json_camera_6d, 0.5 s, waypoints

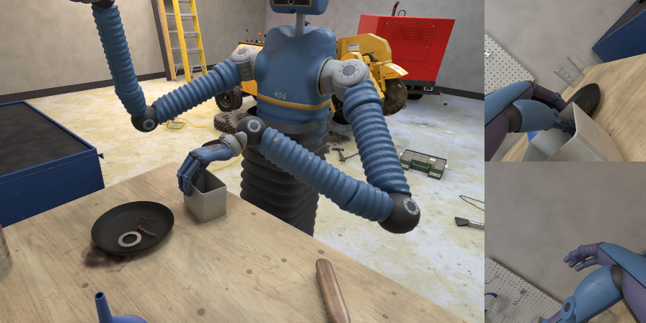R -469 -462 738, 36 32 -88, -93 19 -31, 116, tips 15 -27 139, 23 111 142, 6 111 142, -11 111 137. L -143 76 817, -43 89 13, 69 23 69, 7, tips 15 -30 144, 23 -52 142, 6 -52 142, -10 -55 138. Camera 512, 3 -89 -46
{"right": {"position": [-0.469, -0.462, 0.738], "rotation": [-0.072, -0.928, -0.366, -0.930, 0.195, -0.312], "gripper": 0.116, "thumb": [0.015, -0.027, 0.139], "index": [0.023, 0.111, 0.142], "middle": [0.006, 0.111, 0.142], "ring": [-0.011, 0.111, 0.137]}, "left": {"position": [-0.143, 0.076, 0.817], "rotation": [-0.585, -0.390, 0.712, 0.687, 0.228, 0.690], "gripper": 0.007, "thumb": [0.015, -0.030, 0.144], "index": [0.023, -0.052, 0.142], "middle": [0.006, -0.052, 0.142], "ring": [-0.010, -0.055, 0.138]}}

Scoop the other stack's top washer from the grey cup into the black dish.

{"right": {"position": [-0.469, -0.462, 0.739], "rotation": [-0.071, -0.929, -0.364, -0.930, 0.194, -0.313], "gripper": 0.116, "thumb": [0.015, -0.027, 0.139], "index": [0.023, 0.111, 0.142], "middle": [0.006, 0.111, 0.142], "ring": [-0.011, 0.111, 0.137]}, "left": {"position": [-0.143, 0.060, 0.809], "rotation": [-0.576, -0.392, 0.718, 0.691, 0.237, 0.683], "gripper": 0.003, "thumb": [0.015, -0.033, 0.144], "index": [0.023, -0.051, 0.142], "middle": [0.006, -0.052, 0.142], "ring": [-0.010, -0.054, 0.137]}}
